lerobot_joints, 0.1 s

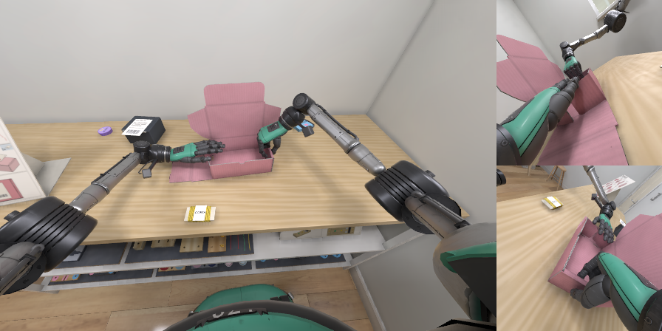R joints 57 30 -42 66 84 -83 -69, 558 -152 43, 1 0 -100, 2 100 0, 2, tips 15 30 124, 18 48 121, 7 46 59, -10 43 56, -22 42 51. L joints 57 21 -52 36 130 -76 -98, 565 81 4, -3 -61 -79, -9 79 -61, 30, tips 55 -104 74, 27 -144 97, 4 -154 102, -18 -144 98, -40 -122 86. Torso joints 284. Base. Head -8 43. Camera 113 -10 488, 66 -11 -74, -14 -99 1
{"right_j1.pos": 57.0, "right_j2.pos": 29.5, "right_j3.pos": -42.1, "right_j4.pos": 65.9, "right_j5.pos": 84.0, "right_j6.pos": -83.4, "right_j7.pos": -69.1, "right_grip.pos": 2, "right_thumb_x.pos": 14.6, "right_thumb_y.pos": 29.9, "right_thumb_z.pos": 124.4, "right_index_x.pos": 18.4, "right_index_y.pos": 48.2, "right_index_z.pos": 121.4, "right_middle_x.pos": 6.6, "right_middle_y.pos": 45.6, "right_middle_z.pos": 59.2, "right_ring_x.pos": -10.3, "right_ring_y.pos": 42.8, "right_ring_z.pos": 56.1, "right_little_x.pos": -22.0, "right_little_y.pos": 42.1, "right_little_z.pos": 51.2, "left_j1.pos": 57.5, "left_j2.pos": 21.1, "left_j3.pos": -52.4, "left_j4.pos": 35.8, "left_j5.pos": 130.3, "left_j6.pos": -76.1, "left_j7.pos": -98.3, "left_grip.pos": 31, "left_thumb_x.pos": 54.6, "left_thumb_y.pos": -103.5, "left_thumb_z.pos": 74.5, "left_index_x.pos": 26.8, "left_index_y.pos": -143.6, "left_index_z.pos": 96.6, "left_middle_x.pos": 4.2, "left_middle_y.pos": -153.5, "left_middle_z.pos": 101.6, "left_ring_x.pos": -17.8, "left_ring_y.pos": -144.5, "left_ring_z.pos": 97.7, "left_little_x.pos": -39.8, "left_little_y.pos": -122.2, "left_little_z.pos": 85.7, "t1.pos": 284.4, "forward.pos": 0.0, "left.pos": 0.0, "turn_left.pos": 0.0, "pan.pos": -8.3, "tilt.pos": 43.2}

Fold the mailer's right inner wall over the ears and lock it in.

{"right_j1.pos": 56.8, "right_j2.pos": 28.8, "right_j3.pos": -42.0, "right_j4.pos": 62.9, "right_j5.pos": 84.7, "right_j6.pos": -83.5, "right_j7.pos": -70.7, "right_grip.pos": 0, "right_thumb_x.pos": 18.8, "right_thumb_y.pos": 62.1, "right_thumb_z.pos": 110.7, "right_index_x.pos": 21.4, "right_index_y.pos": 32.4, "right_index_z.pos": 112.3, "right_middle_x.pos": 6.8, "right_middle_y.pos": 44.7, "right_middle_z.pos": 63.1, "right_ring_x.pos": -10.3, "right_ring_y.pos": 43.2, "right_ring_z.pos": 56.1, "right_little_x.pos": -21.6, "right_little_y.pos": 42.2, "right_little_z.pos": 51.4, "left_j1.pos": 58.5, "left_j2.pos": 19.1, "left_j3.pos": -53.2, "left_j4.pos": 31.7, "left_j5.pos": 129.6, "left_j6.pos": -76.8, "left_j7.pos": -98.7, "left_grip.pos": 34, "left_thumb_x.pos": 57.9, "left_thumb_y.pos": -100.5, "left_thumb_z.pos": 77.5, "left_index_x.pos": 26.5, "left_index_y.pos": -143.3, "left_index_z.pos": 96.5, "left_middle_x.pos": 4.1, "left_middle_y.pos": -153.6, "left_middle_z.pos": 101.5, "left_ring_x.pos": -17.9, "left_ring_y.pos": -144.4, "left_ring_z.pos": 97.8, "left_little_x.pos": -42.1, "left_little_y.pos": -117.7, "left_little_z.pos": 90.1, "t1.pos": 283.4, "forward.pos": 0.0, "left.pos": 0.0, "turn_left.pos": 0.0, "pan.pos": -8.3, "tilt.pos": 43.2}
